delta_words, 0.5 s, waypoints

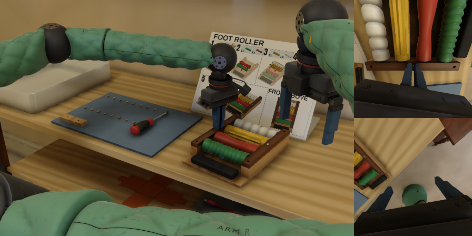R 258 362 703, 0 100 1, 47 1 -88, 110. L 125 544 1066, 0 100 0, -79 0 -62, 8. Base. Camera 611, 0 44 90, 100 0 0

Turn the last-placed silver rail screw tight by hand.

R right 0 L away 1 cw 60 close 8 B500500500
